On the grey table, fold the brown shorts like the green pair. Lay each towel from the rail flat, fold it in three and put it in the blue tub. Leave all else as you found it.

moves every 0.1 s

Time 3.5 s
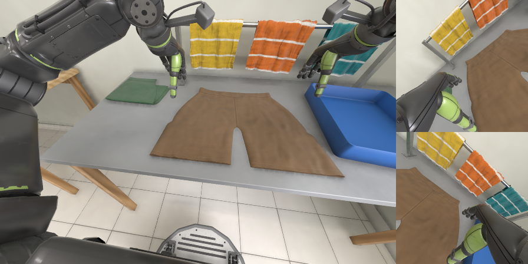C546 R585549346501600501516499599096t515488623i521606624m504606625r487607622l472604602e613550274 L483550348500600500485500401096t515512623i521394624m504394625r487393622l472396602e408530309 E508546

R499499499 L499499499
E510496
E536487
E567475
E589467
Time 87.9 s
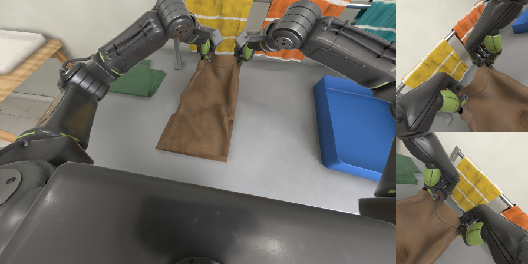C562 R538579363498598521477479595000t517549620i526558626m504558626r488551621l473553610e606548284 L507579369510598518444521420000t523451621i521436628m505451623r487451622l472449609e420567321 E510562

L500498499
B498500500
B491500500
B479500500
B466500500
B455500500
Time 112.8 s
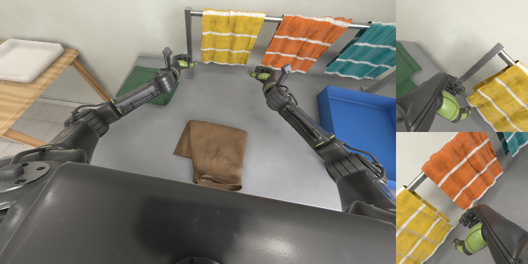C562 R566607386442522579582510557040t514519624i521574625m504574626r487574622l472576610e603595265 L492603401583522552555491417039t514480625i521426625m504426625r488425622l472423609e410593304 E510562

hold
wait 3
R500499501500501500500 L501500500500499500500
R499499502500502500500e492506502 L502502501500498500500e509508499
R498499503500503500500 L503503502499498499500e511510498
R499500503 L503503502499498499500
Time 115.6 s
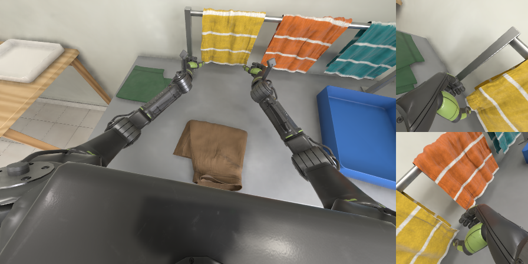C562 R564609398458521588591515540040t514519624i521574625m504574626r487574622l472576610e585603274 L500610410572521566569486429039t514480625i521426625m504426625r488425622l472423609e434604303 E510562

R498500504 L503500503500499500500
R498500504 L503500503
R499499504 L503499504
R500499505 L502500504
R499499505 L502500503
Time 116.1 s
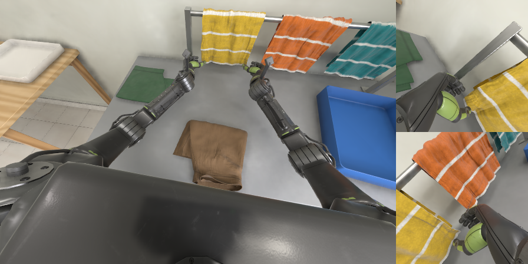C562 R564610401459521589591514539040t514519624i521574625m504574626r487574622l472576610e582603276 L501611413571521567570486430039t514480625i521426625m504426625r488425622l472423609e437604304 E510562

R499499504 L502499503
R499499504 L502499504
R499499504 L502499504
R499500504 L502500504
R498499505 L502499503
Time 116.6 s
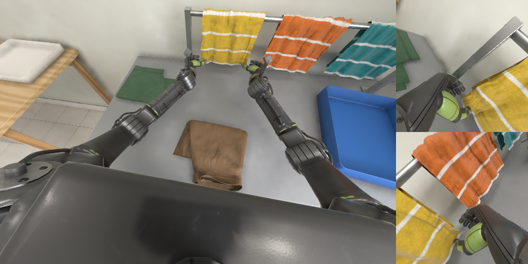C562 R563610404459521589591515539040t514519624i521574625m504574626r487574622l472576610e580602279 L503612415571521567570486430039t514480625i521426625m504426625r488425622l472423609e440603305 E510562

R498499505 L503499503
R497498503e491500504 L504499502
R496499502e490502503 L504499502m500499500
R495500503e491501504 L504499502
R496499503e492499504 L504499502m500498500
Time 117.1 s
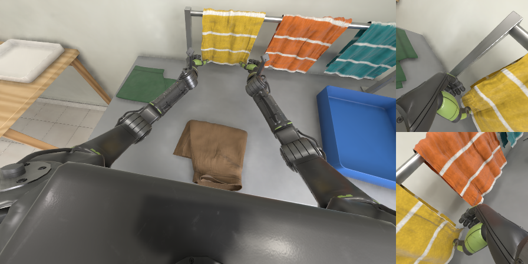C562 R561610406459521589591515539040t514519624i521574625m504574626r487574622l472576610e576602281 L505612417571521567570486430038t514480625i521426625m504427625r488425622l472423609e443602306 E510562

R501498499e501498500 L498499500
Lm501498500
Lm501497500
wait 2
Lm500496501
R500499500 L498498501500500500500
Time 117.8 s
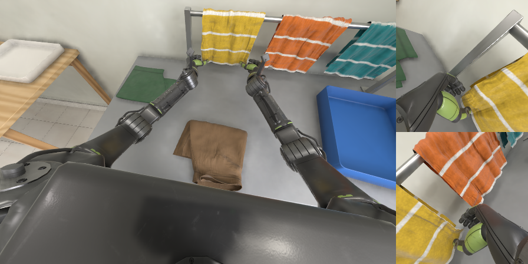C562 R562610406459521589591515539040t514519624i521574625m504574626r487574622l472576610e576601281 L505612417571521567570485430038t514480625i521426625m504427625r488425622l472423609e443602306 E510562

R499499501 L500498501500499500500
R498498502 L501497502500497501500m500496500
R497498503 L503497502500496501500
R497499503 L505497502501497501500
R496499502 L505498502501498501500m501498500
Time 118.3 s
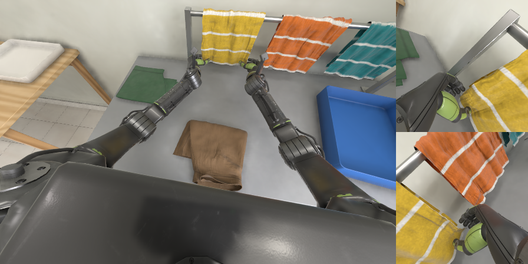C562 R561611408459521589591515539040t514519624i521574625m504574626r487574622l472576610e575601282 L506612418567522571574486434040t514480625i521426625m504424625r488425622l472423609e448601306 E510562

R500498499 L499498499500500500500
Lm501500500
hold
Lm500499500
Lm500500501
Lm500501500
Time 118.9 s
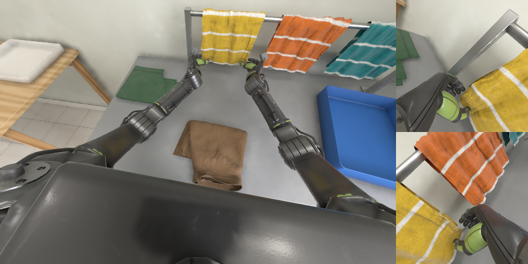C562 R561610408459521589591515539040t514519624i521574625m504574626r487574622l472576610e575601282 L506612418567522571574486435040t514480625i521426625m504425626r488425622l472423609e448602306 E510562

hold
R499499500 L500499500501500500500
R497499500 L502499499
R495498500 L504499499500500500500
R495498500 L505499499500500501500
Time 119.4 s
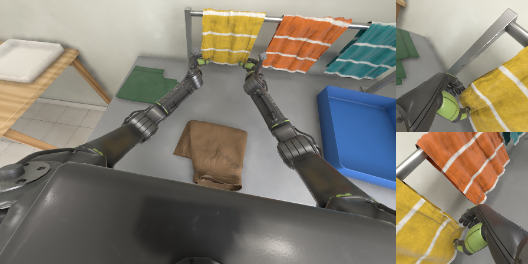C562 R560610408459521589591514539040t514519624i521574625m504574626r487574622l472576610e574601282 L507612418566522572575486435039t514480625i521426625m504426625r488425622l472423609e449601306 E510562

R494498500 L505498499
R494498500 L505498498
R495498500 L504498498
R497499499 L503499498
R498499499
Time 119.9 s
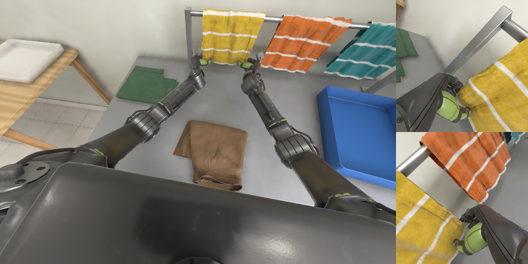C562 R557610409459521589591515539040t514519624i521574625m504574626r487574622l472576610e572601283 L510612417566522572575487435039t514480625i521426625m504426625r488425622l472423609e451601306 E510562

L500498499
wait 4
R500498498
R500497498 L499498499
hold
hold
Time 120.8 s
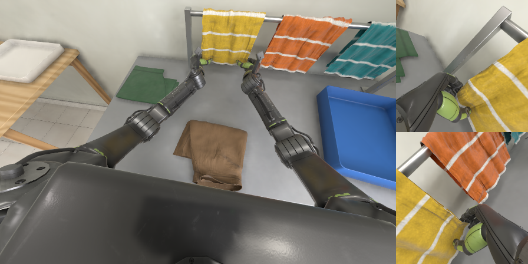C562 R557610409459521589591515539040t514519624i521574625m504574626r487574622l472576610e572601283 L509611417566522572575487435039t514480625i521426625m504426625r488425622l472423609e451601306 E510562

hold
Rt501506500i500495500m500494500r500495500l500496500 Lt501494500i500505500m500505500r500506500l500505500
hold
Rt500506500i500495500m500494500r500495500l500496500 Lt500494500i500505500m500505500r500506500l501505500
Rt500505500i500495500m500494500r500495500l500496500 Lt500495500i500505500m500505500r500506500l501505500
Rt500504500i500495500m500494500r500495500l500495500 Lt500495500i500505500m500505500r500506500l500505500
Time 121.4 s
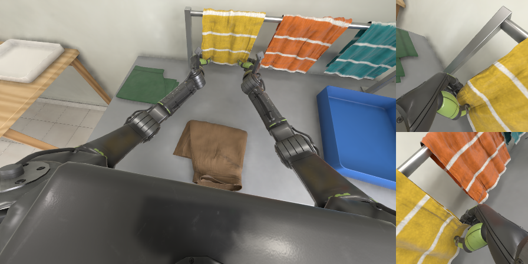C562 R557610409459521589591515539024t515527625i521567625m504565626r487567622l472570610e572601283 L509611417566522572575487435024t515473625i521433625m504433625r488434622l473431609e451601306 E510562

Rt500504500i500495500m500494500r500495500l500495500 Lt500495500i500505500m500505500r500506500l500505500
Rt500505500i500495500m500494500r500494500l500494500 Lt500495500i500505500m500505500r500506500l500505500
Ri500495500m500494500r500494500l500494500 Lt500495500i500505500m500505500r500506500l500506500
Rt500505500i500495500m500494500r500494500l500494500 Lt500495500i500505500m500505500r500506500l500505500
Rt500505500i500495500m500494499r500494500l501494500 Lt500495500i500505500m500505500r500506499l500506500
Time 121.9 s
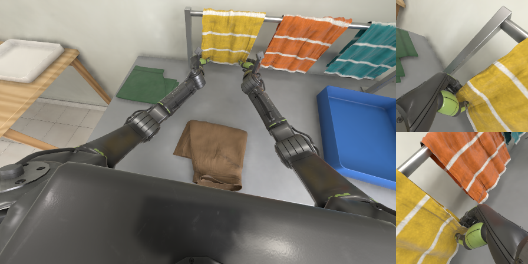C562 R557610409459521589591515539009t515534625i521559625m504556626r487558622l472561610e572601283 L509611417566522572575487435009t515465625i521441625m504441626r488443622l472439609e451601306 E510562

Rt500505500i500495500m500494499r500494500l501493500 Lt500495500i500505500m500505500r500506499l500506500
Rt500505500i500495500m500494500r500494500l500494500 Lt500494500i500505500m499505500r500506500l500506500
Rt500505500i500494500m500495500r500494500l500494499 Lt500494500i500506500m499505500l500506500
Rt500505500i500494500m500495500r500494500l500494499 Lt500493500i500506500m500506500r500505500l500506500
Rt500506500i500494499l500495500 Lt500493499i500507498m500506499l501506500
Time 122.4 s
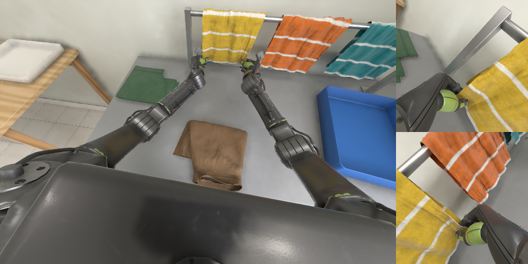C562 R557610409459521589591515539000t515539625i521553626m504549626r487549622l472551609e572601283 L509611417566522572575487435000t516461626i521446627m504447626r487451622l472449610e451601306 E510562

Rt500507499i500494498 Li500507498m500507499
Lt501480494i499512496m501507497
Rt501516494i499490497m501495497 Lt503465486i498518492m501510495
Rt503529486i498483493m501491495 Lt505453476i496525487m502513492
Rt505540477i497477489m501488493
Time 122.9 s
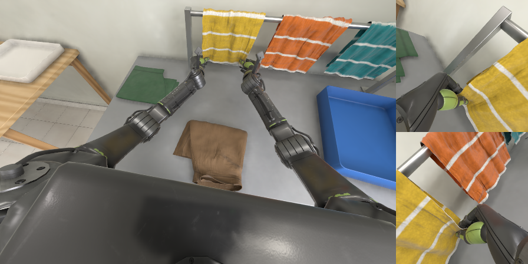C562 R557610409459521589591515539000t515541625i520551626m504548626r487547622l472549610e572601283 L509611417566522572575487435000t515458626i521446627m502453624r487453622l473452610e451601306 E510562

Rt505539478
Lm502507496
hold
hold
R499497494499500501500 L498497494
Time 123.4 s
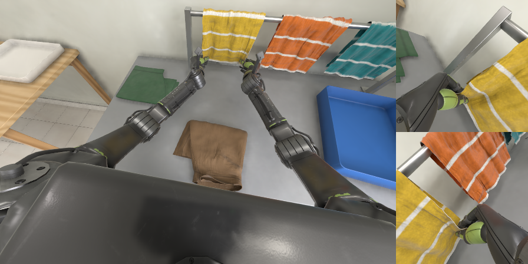C562 R557610408459521589591515539000t516541625i522551626m506548626r487547622l472549610e572601283 L509611417566522572575487435000t517457625i523445627m504455624r487453621l473452610e451601306 E510562

R498496489 L497495489499501500500
R497494483498500500500 L495493484497502500500
R497492479497500500500 L494490481497502500500
R496490476496500501500e515503490 L494488478497503499500
R496489476496500501500 L494486477496503499500
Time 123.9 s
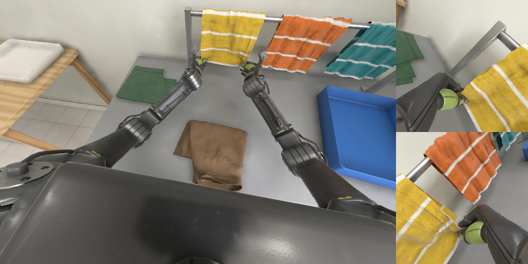C562 R556606398459526587591518537000t516541625i522551626m506548626r487547622l472549610e578604277 L507607408569526568572483433000t517457625i523445627m504455624r487453621l473452610e443605303 E510562

R497486477496499501500 L494485478495503500500e481500499
R497485478496499501500 L495484480495503500500e483497501
R497484480496499501500 L496482481496502500500e487497501
R498482481495498501500 L496481481496501500500
R498480481495498501500 L495479482495501501500
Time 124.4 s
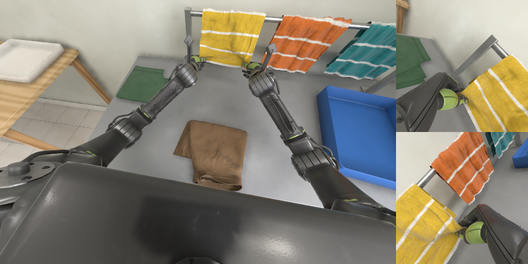C562 R554598387456532584590523538000t516542625i522551626m506548626r487547622l472549610e585604274 L504598397571532563570477432000t517456625i523445627m504455624r487453621l473452610e434605303 E510562

R498478482496499502500 L496478483495502501500
R499476483496499502500 L496476484495502500500
R499475485495498501500 L496476484495501500500
R498476487496498501500e507488507 L496476486496501500500e496491508
R499477488496499501500 L497479489497501500500
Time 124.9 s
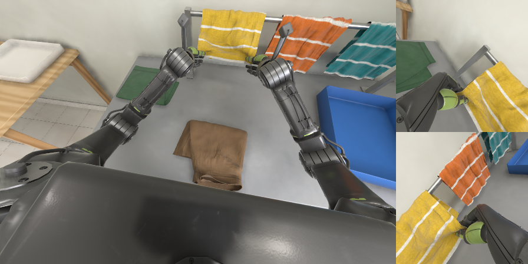C562 R553586379453537580588529538000t516542625i522551626m506548626r487547622l472549610e589600275 L502586388573538558568472433000t517456625i523445627m504455624r487453621l473452610e431601305 E510562

R499481491497499501500 L498482492497501500500m501507496
R500486494498499500500 L499487494
R500493496 L499492496499501500500
hold
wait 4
L499500500
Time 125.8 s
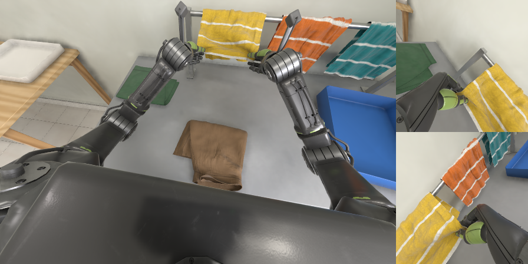C562 R553582376452540578587531538000t516542625i522551626m506548626r487547622l472549610e590597277 L502582386573539556567470433000t516456625i523445627m503456623r487453621l473452610e431599307 E510562

hold
hold
hold
R500493497 L499493496
R499487494499500501500 L499487494499500500500
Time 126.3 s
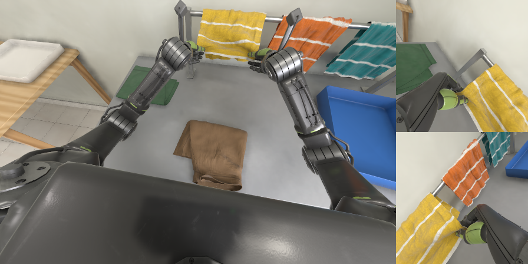C562 R552580376452540578587531538000t516542625i522551626m506548626r487547622l472549610e590597277 L502580386573539555567470433000t516456625i523445627m503456623r487453621l473452610e431599307 E510562

R499480492 L499480492498500500500
R499475490498499500500 L498475490
R498471489498499500500e502484512 L498471488498501500500e502485512
R498468488498499501500e502482513 L498468488497501500500e503482514
R498467489498499501500e499482514 L498466489497501500500e506481513
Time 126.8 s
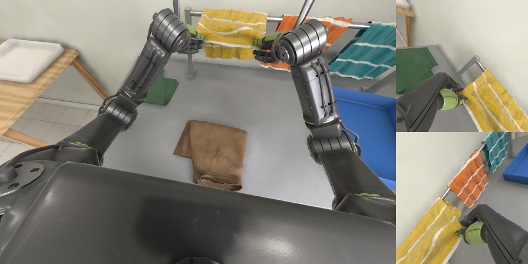C562 R551565371450541576586534538000t516542625i522551626m506548626r487547622l472549610e590590282 L501566380574542553567466433000t516456625i523445627m503456623r487453621l473452610e433592313 E510562

R498466490497499501500e497480515 L499466490498501500500e508480513
R499466491e497479515 L499466491498501500500
R499467492498499501500e496479514 L499467492498501500500
R498467494e497478513 L498467493
R499466495 L499466494
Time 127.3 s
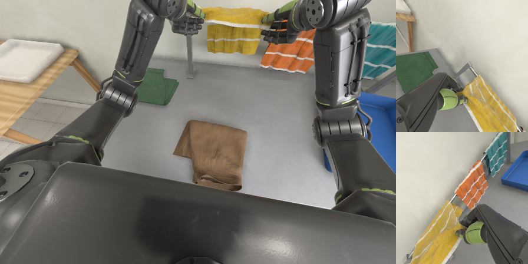C562 R551548367449543574585537538000t516542625i522551626m506548626r487547622l472549610e589579290 L500548376575543551566464434000t516456625i523445627m503456623r487453621l473452610e438581319 E510562

R499466495501500499500 L499466495501500500500
R499466495502500499500 L499466496502500500500
R499466496503500500500 L499466496502500499500
R499466496503500500500 L500466496502500499500
R499466496503500499500 L500466496503500500500
